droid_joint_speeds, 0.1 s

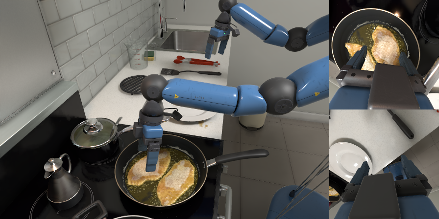R joints -12 51 69 0 -111 27, 696 -81 168, 14 3 -99, -25 -96 -6, 94. L joints 27 51 48 -12 -91 22, 642 554 64, 2 25 -97, 77 -62 -14, 94. Torso joints 718. Camera 319 929 585, 45 -68 -58, -84 -54 -2

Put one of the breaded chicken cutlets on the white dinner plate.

[0.00, 0.00, 0.00, 0.00, 0.00, 0.00, 0.00, -0.03, 0.09, -0.24, -0.02, 0.11, 0.15, 0.00, 0.000]
